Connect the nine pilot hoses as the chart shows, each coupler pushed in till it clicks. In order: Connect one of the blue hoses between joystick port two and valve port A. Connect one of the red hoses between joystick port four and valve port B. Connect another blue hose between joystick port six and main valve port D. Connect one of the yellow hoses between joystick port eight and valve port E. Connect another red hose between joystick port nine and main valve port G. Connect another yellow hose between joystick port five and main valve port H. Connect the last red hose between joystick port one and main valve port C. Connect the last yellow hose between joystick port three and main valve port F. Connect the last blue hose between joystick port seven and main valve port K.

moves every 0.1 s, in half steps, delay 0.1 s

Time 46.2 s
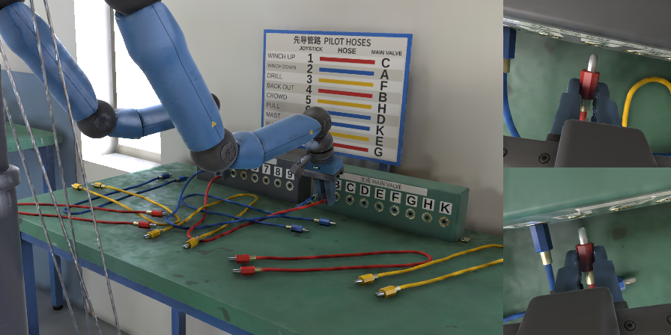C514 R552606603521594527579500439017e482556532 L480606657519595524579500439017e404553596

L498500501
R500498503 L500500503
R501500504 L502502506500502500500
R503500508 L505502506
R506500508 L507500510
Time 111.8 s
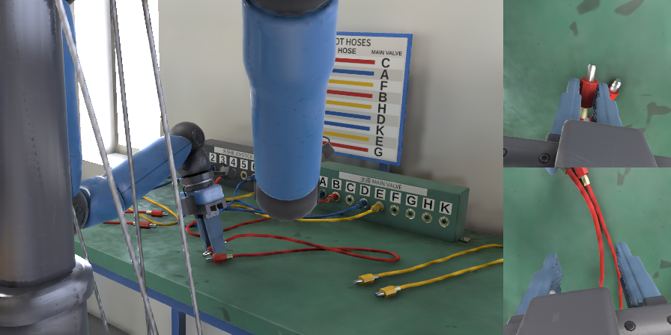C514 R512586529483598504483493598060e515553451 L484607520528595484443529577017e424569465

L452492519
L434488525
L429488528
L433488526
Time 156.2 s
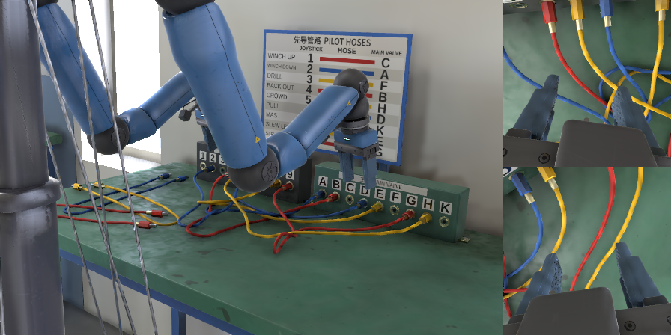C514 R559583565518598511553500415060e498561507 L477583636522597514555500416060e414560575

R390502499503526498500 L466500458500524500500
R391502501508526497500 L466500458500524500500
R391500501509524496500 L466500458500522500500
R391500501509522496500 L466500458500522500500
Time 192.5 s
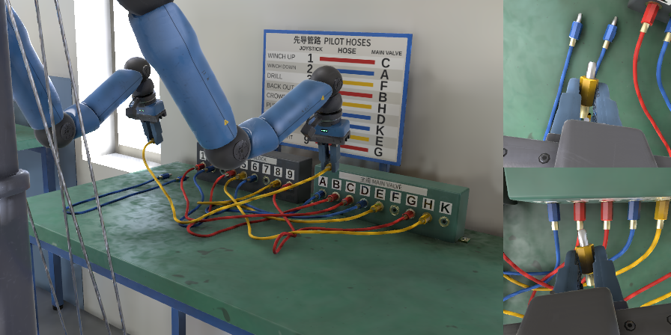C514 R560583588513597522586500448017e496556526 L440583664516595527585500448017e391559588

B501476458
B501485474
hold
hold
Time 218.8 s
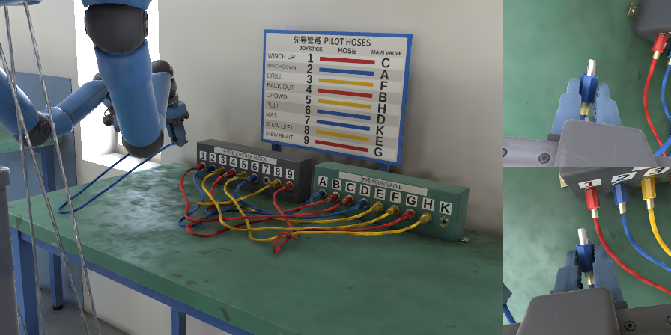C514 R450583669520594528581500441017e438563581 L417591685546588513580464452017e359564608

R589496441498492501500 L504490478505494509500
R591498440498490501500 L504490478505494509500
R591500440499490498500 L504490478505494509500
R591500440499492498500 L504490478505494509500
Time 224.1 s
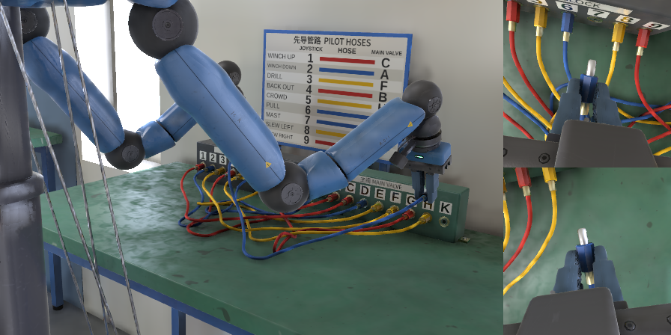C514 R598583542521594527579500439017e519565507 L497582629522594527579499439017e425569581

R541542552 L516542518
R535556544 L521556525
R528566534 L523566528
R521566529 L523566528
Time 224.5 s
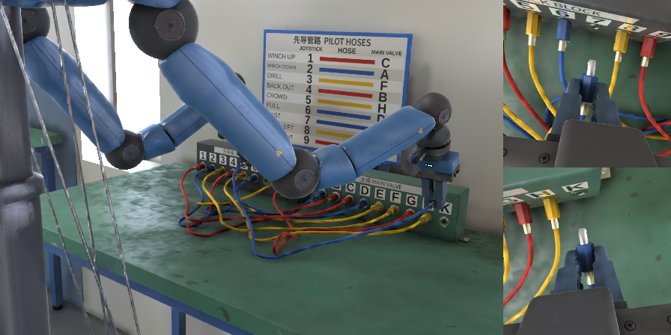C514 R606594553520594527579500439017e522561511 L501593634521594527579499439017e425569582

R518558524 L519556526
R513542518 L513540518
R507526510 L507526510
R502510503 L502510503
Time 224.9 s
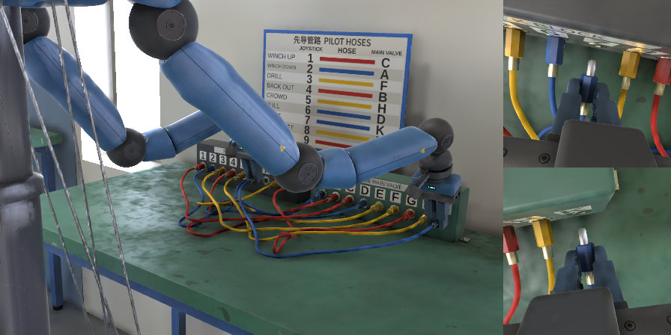C514 R610605558521594527579500439017e524560513 L505604638522594527579499439017e425568583

L500500500
hold
hold
hold
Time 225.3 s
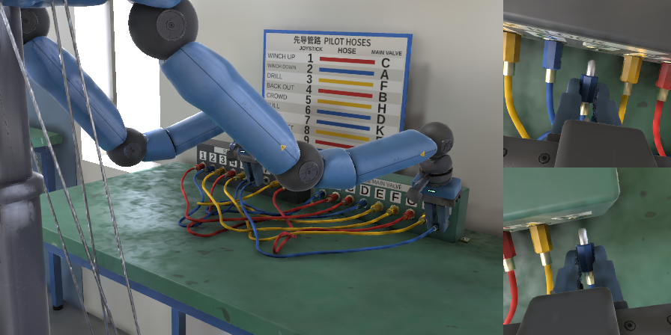C514 R610606558521594527579500439017e524560513 L505605639522594527579499439017e425568583

hold
L502500499
R502498499
L502498499
hold
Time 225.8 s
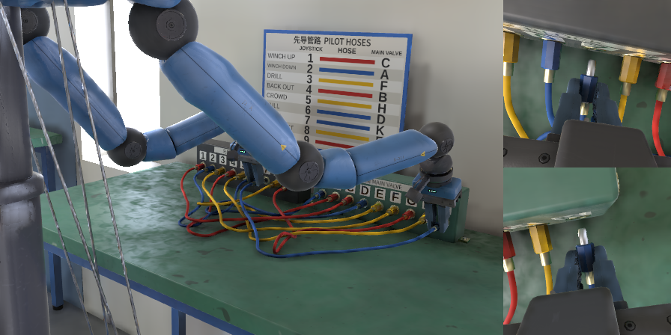C514 R610606558521594527579500439017e524559513 L505605639522594527579499439017e426568583

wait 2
L498500501
R500500503 L500502503
R501500504 L504504505
R502498506 L506504508
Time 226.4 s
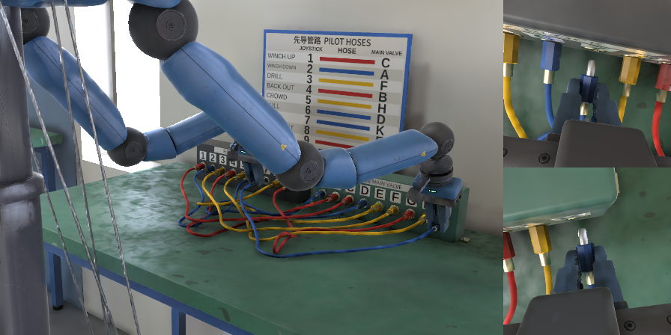C514 R610606558521594527579500439017e524559513 L506605639522594527579499439017e426567584

R504498509 L506502508
R507500510 L506500508
R508500511 L508498511
R509498513 L509500513502502499500
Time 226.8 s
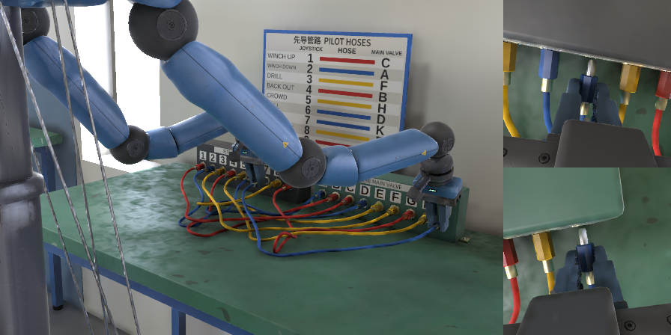C514 R612606560521594527579500439017e526557515 L507606641522594527579499439017e428566585

R512500516 L512500516
R515500521502500499500 L517500523503500498500
R523500528503500498500 L524502529
R528502534505500496500 L528502534
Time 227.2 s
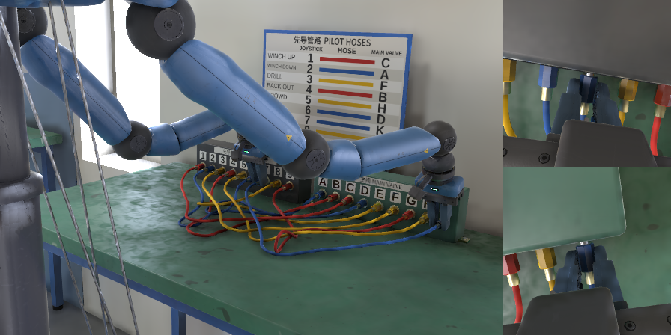C514 R613606562520594527579500439017e529553517 L509606643522594527579499439017e430563587

R528502534 L529502536
R530502537504500495500 L533504538
R532502536502500496500 L533504538
L530504535504502495500
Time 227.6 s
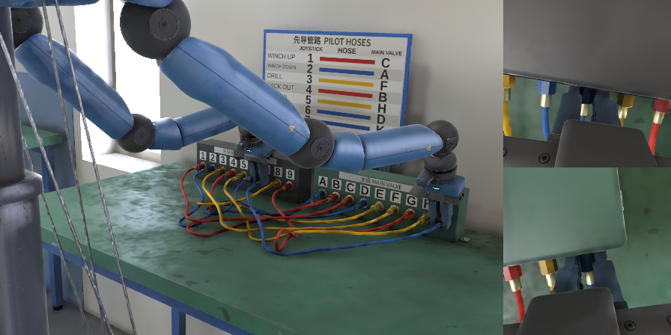C514 R614606563519595526579501439017e531548519 L509606644520595525579500439016e432560589

R523502528504500495500 L522502526
R516500518504500495500 L517502520
R510500510 L510502510
R502500503 L501502502
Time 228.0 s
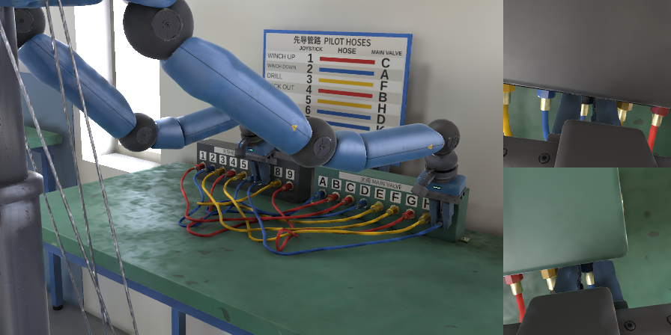C514 R614606564519595525579501439017e530551518 L510606644520595524579499439016e431561589

R499500498 L499500498
R496498498 L495500496
R496498498 L495500496
hold
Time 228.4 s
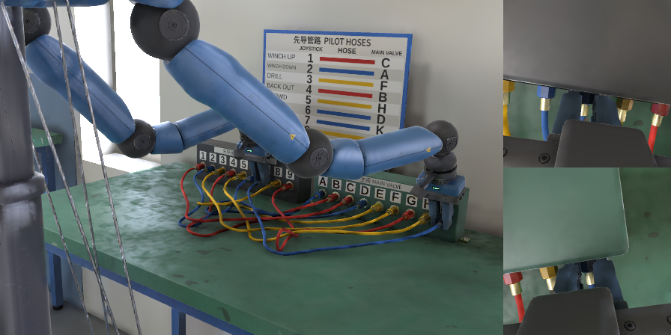C514 R614606564520594527579500439017e528554517 L510606644522594526579499439016e429564587

hold
R497498500500500500517 L496500498501500502518
R498498501 L497500500
hold
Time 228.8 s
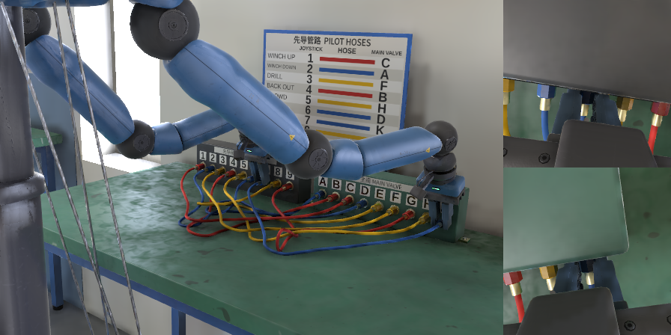C514 R614606564521594527579500438017e528554517 L510606644522594527579499439016e430563587

R499498498500498500500
hold
hold
hold
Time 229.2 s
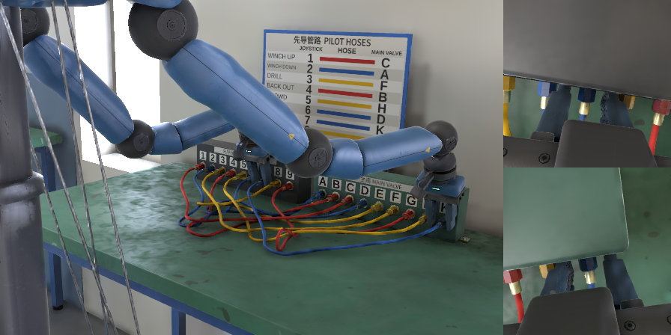C514 R614606563521594527579500439034e528554517 L509606644522594527579499439034e429564587

hold
R496500495498500501500
R492500489497500502500
R484500482494500505500
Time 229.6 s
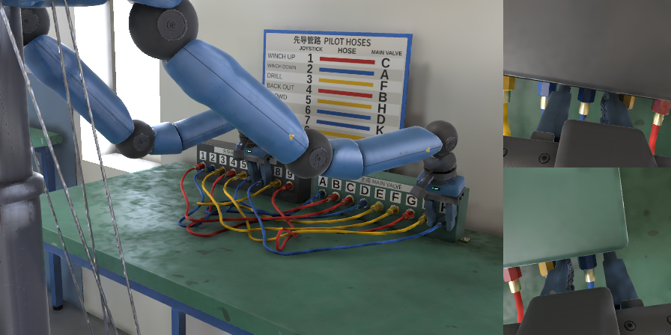C514 R613606562520595526579500439034e528554516 L509606644521594527579499439034e430564587

R481500477492500506473
R482500479492500506500
R488502484494500505500
R494500492
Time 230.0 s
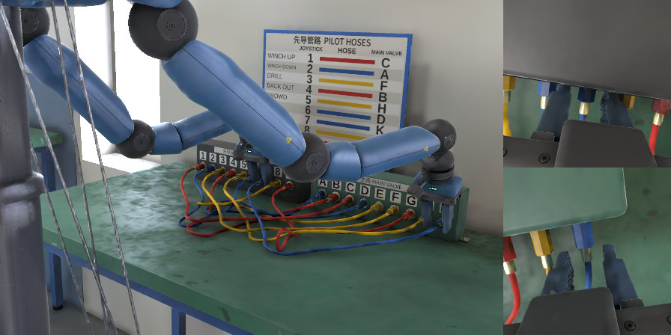C514 R610606558516597520579500439030e527556516 L509606644522594527579499439034e430564587

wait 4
R500498500500500500497
hold
L500500500
hold
hold
R502498503
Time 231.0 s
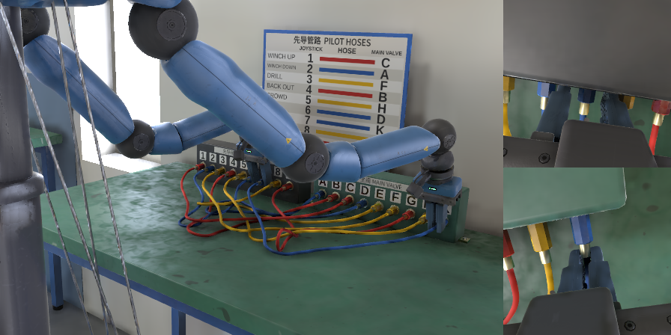C514 R609606558516597520579500439009e527556515 L509606644522594527579499439034e430564587

R505498506502500499500
R511498515
R518498521503500498500
R525498531
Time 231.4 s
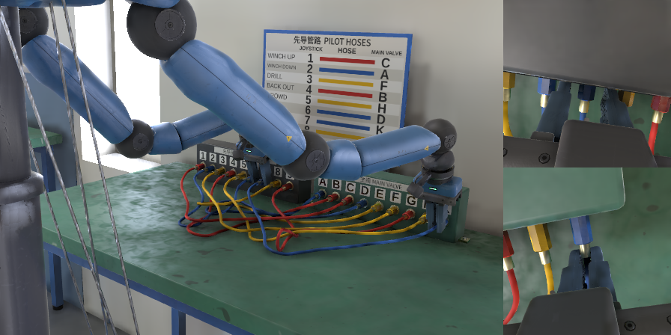C514 R610606558515597520579501439010e528554516 L509605643522594527579499438034e430563587

R529498536504500495500
R529496536505500494504
R533496538507500492500
R533494538507500492500
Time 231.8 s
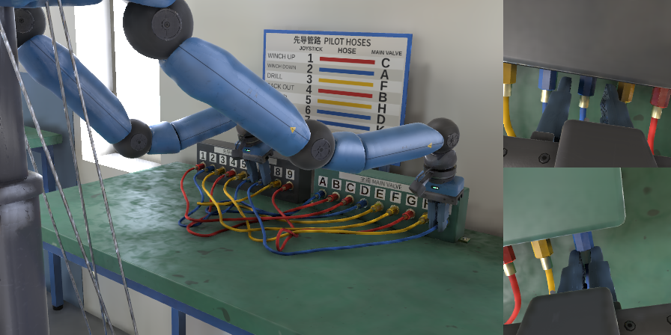C514 R611606559513597519579501439009e531549518 L508604643522594527579499438034e430564587

R531494535506500491500
R526496528506500491500
R518496521
R511498512
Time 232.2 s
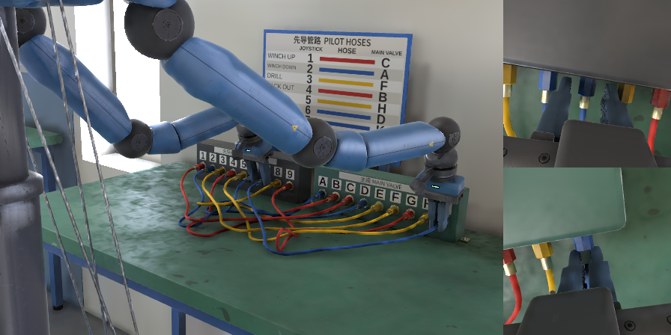C514 R611606559512598517579501439009e530550518 L509605643522594527579499439034e430564587

R504498505
R500498503
R497500500
hold
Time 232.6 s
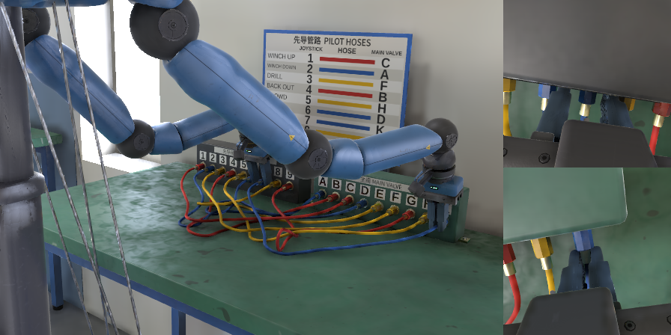C514 R610606559515597520579500439009e528555516 L509606645521594527579499439034e430563587

hold
R498498504500500500524
R500498503
R500500503
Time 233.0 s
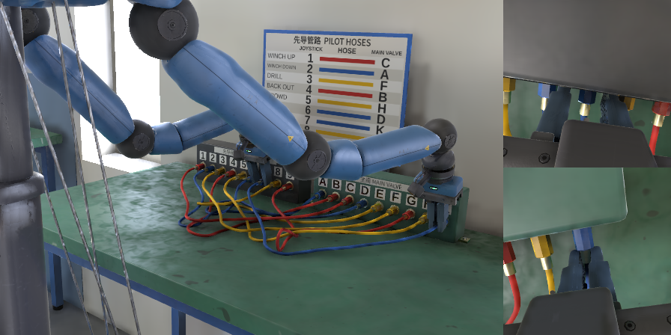C514 R610606559516597520579500439009e528555516 L509606644521594527579499439034e430563587

hold
hold
hold
hold
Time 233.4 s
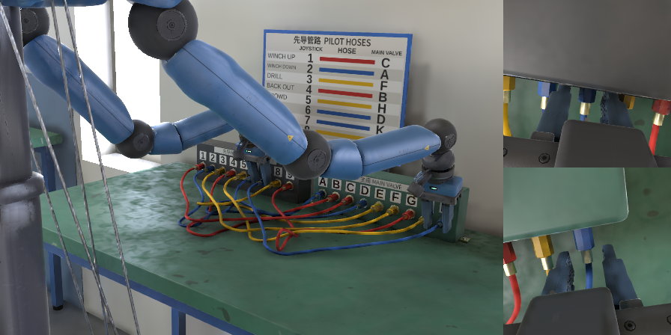C514 R610606559516597520579500439033e528555516 L509606644522594527579499439034e430564587

hold
R498488497 L498488497
R496474495 L496474495
R494454492 L494454492
R490436490 L490436490
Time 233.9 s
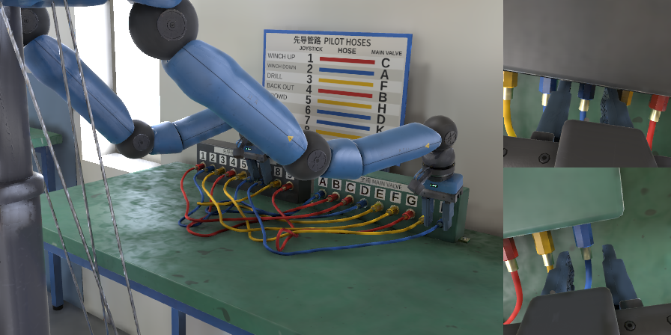C514 R610603558516597520579500439033e527555516 L509602643522594527579499439034e430564587

R482422489502500499500 L485422486502500499500
R471420491 L477420485
R453432500505500496500 L464432484503500498500
R434448511508500494540 L452448485505500496540
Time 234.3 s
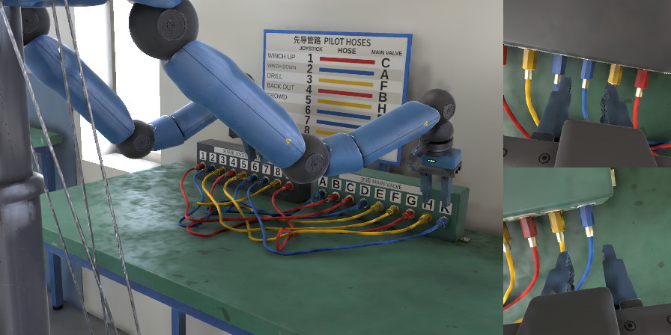C514 R605586556517596521579500439033e524558515 L505585640523593528579499439034e429565586

R415464520511500492540 L438466486506500495540
R403474526513500491540 L429476488508498494540
R395478530513500491540 L425480488508498494540
R395480530514500492540 L426480487508500494540
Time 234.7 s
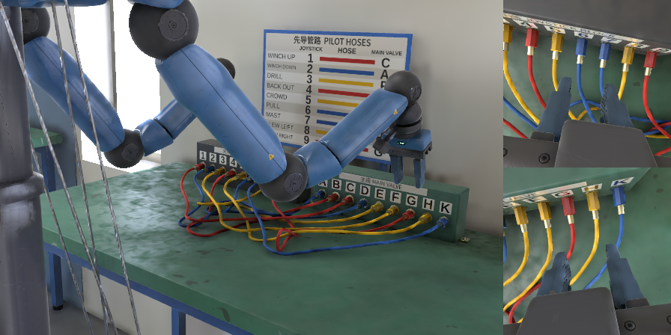C514 R586578561524592530579499438055e510570514 L491578637527591533579499439045e419572582

R407482526514498492528 L435484488508500494537
R421486521511498492500 L445488489506500495500
R446490515506500495500 L462492493505500496500
R468494511504500499500 L478494497
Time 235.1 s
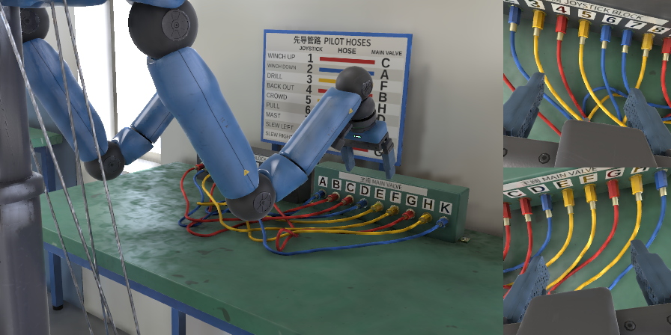C514 R567574566530588538579500439090e498576512 L477574635531587538579499438090e411577578

R486498505 L490498500
hold
R500500500500500500500
R500500500
